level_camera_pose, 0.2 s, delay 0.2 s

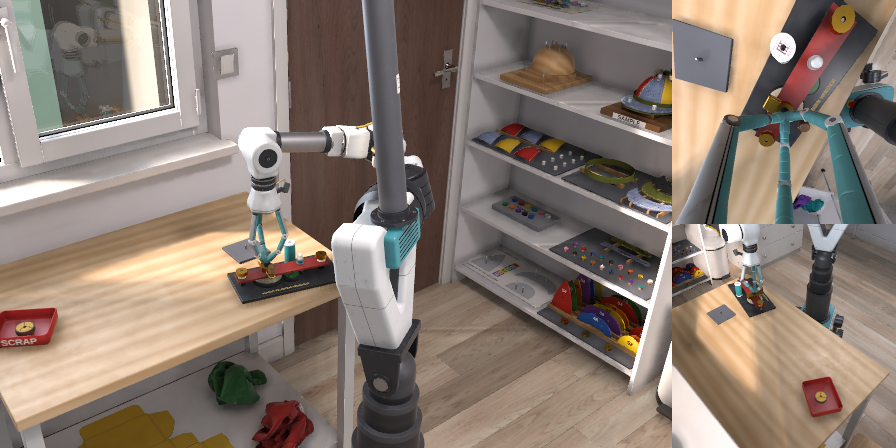R -170 995 1611, -1 100 0, 40 0 -92, 0, tips 0 -3 198, 4 3 198, -3 3 199. Base. Camera 1854, 0 49 87, 100 -1 0
R457749653499600500540500408000t500500500i500500500m500500500 B500500500

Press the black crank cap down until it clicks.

R458747653500600500540500408049t500527488i467480482m534479481
